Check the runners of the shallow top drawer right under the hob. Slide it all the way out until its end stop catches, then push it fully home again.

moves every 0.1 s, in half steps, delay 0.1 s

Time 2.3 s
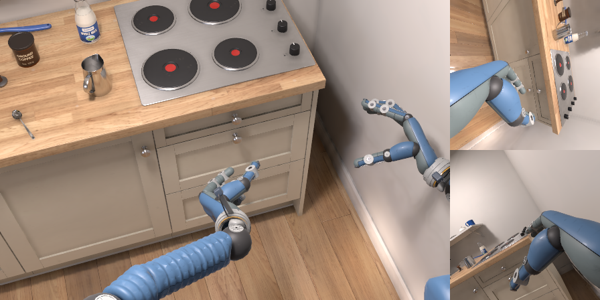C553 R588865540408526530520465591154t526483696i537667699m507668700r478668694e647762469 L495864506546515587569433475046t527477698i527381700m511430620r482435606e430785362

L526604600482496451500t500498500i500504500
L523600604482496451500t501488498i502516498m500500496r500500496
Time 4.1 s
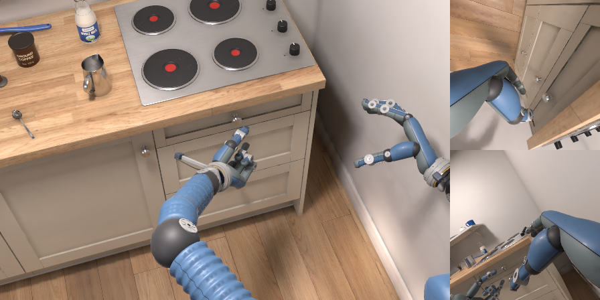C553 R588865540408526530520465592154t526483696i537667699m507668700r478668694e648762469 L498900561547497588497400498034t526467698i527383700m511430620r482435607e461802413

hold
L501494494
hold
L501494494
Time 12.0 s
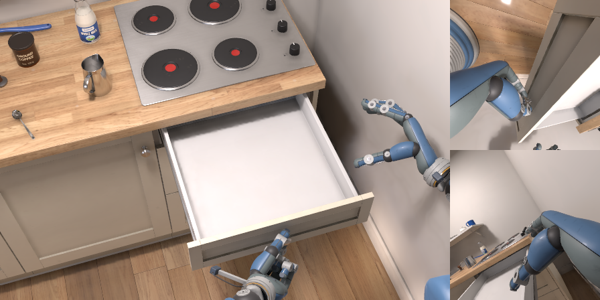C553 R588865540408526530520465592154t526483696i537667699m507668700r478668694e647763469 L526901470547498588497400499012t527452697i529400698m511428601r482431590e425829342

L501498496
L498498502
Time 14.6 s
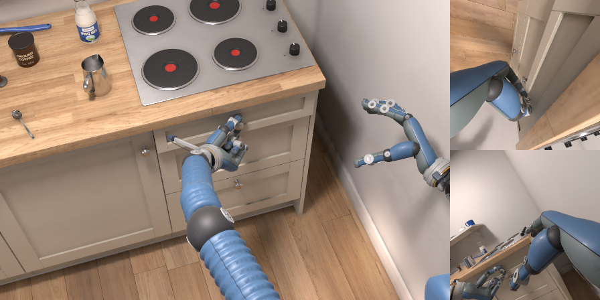C553 R588865540408526530520465592154t526483696i537667699m507668700r478668694e648762469 L493902579549498587496400500012t526453697i529402698m511428601r482431590e479810426

L495498526t500501500i500501500
Lt499502500i499500500
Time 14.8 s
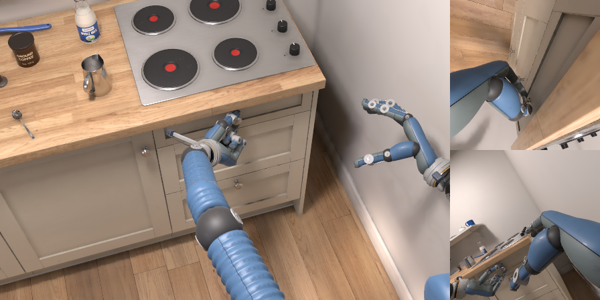C553 R588865540408526530520465592154t526483696i537667699m507668700r478668694e648762469 L491902583549498587496400500013t527454697i529402698m511428601r482431590e484815428

Lt500502500i500497500
L500496502t500503500i500496500
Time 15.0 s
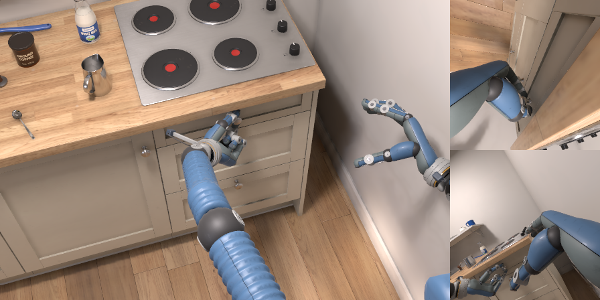C553 R588865540408526530520465592154t526483696i537667699m507668700r478668694e648762469 L491902583548498588496400500015t526456697i529401698m511428601r482431590e485816429

Lt500508500i499490501m500500503r500502504
Lt500509500i498485502m500505507r500503509
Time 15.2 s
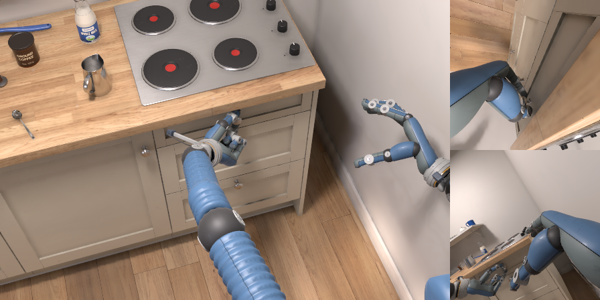C553 R588865540408526530520465592154t526483696i537667699m507668700r478668694e648762469 L491902583548498588496400500018t526458697i529401697m511428601r482431590e485817429

Lt501508501i497482503m500500509r500503512
Lt501505501i497481503m500503509r500502510
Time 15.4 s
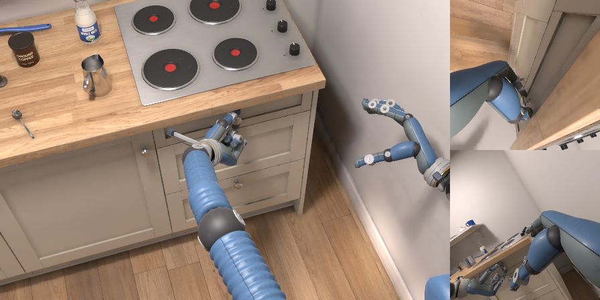C553 R588865540408526530520465592154t526483696i537667699m507668700r478668694e648762469 L492902584548498588496400500026t525464697i528392698m511431607r482434598e485816429

L500496498t502509501i498479502m499499511r500501507
L501496490t502509500i498483500r500501504
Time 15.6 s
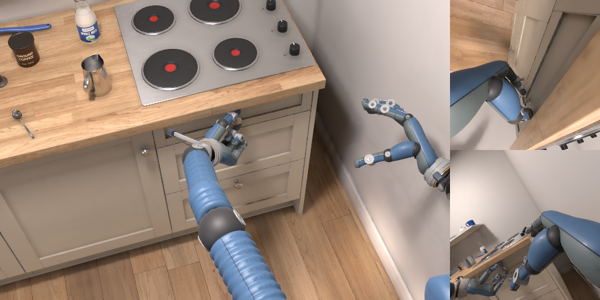C553 R588865540408526530520465592154t526483696i537667699m507668700r478668694e648762469 L492902584548498588496400500032t525465698i527384700m511431612r482435603e486816429

L505494476t503509500i499488499m499498505r500500503
L510492457i500499499m500499503
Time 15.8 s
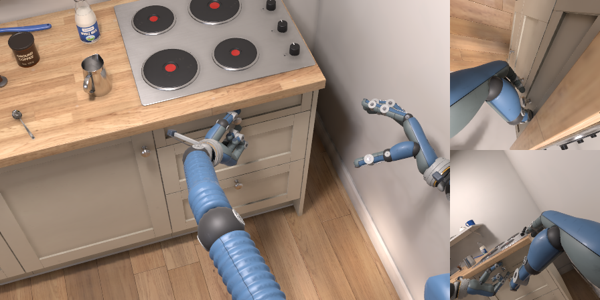C553 R588865540408526530520465592154t526483696i537667699m507668700r478668694e648762469 L492902584547498588497400499043t525470698i525372700m511430618r482435605e485816429

L517492432t502500500i501509500r500500501
L524492410t499496500i501512500
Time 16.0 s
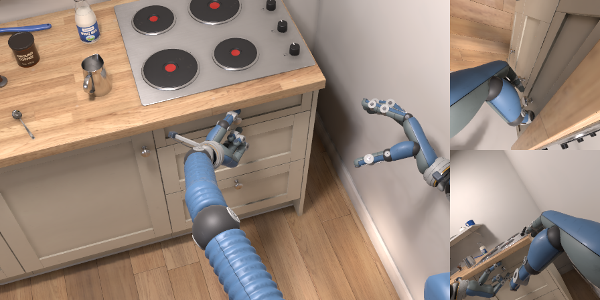C553 R588865540408526530520465592154t526483696i537667699m507668700r478668694e648762469 L492902581547497588497400499047t528474698i525371699m510430619r482435606e482813428

L530488395t499495500
L534484389
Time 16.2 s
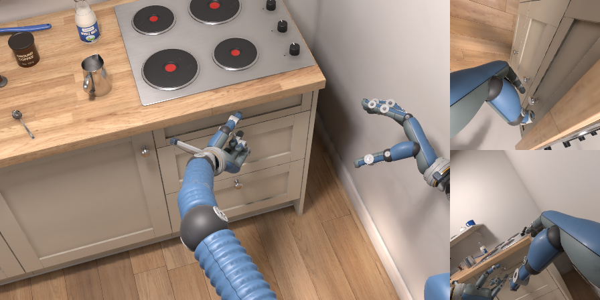C553 R588865540408526529520465592154t526483696i537667699m507668700r478668694e648762469 L494901574546498589497400499041t527471698i526379700m511430620r482435606e476807424

L533482395
L532482407
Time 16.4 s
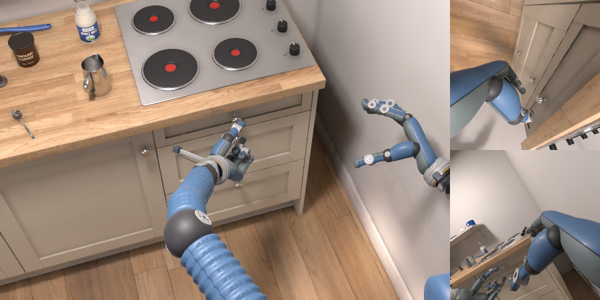C553 R588865540408526529519465592154t526483696i537667699m507668700r478668694e648762469 L496900565545498589497400499038t527469698i527381699m511430620r482435607e468801418

L525484427
L519488446
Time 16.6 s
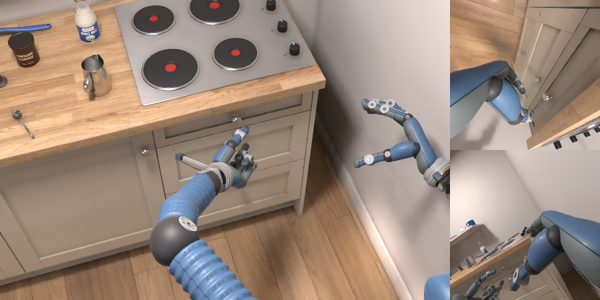C553 R588865540408526530520465592154t526483696i537667699m507668700r478668694e648762469 L499899558545498589497400499038t527469698i527381699m511430620r482435607e461799412

L512490467
hold
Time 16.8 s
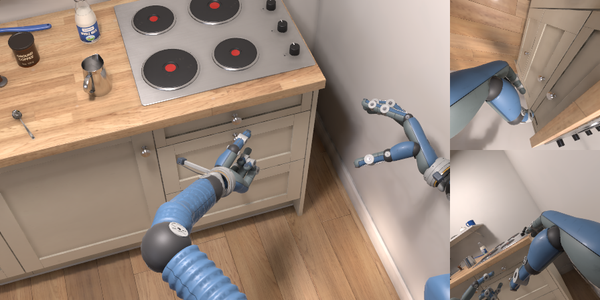C553 R588865540408526530520465592154t526483696i537667699m507668700r478668694e648762469 L500898554546498589497400499038t527469698i527381699m511430620r482435607e456798407

hold
hold
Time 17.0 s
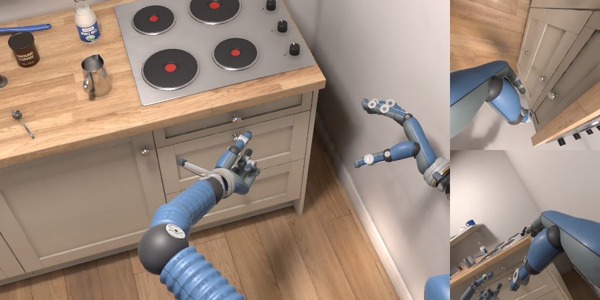C553 R588865540408526530520465592154t526483696i537667699m507668700r478668694e648762469 L501898553546498589497400499038t527469698i527381699m511430620r482435607e456798407

hold
hold
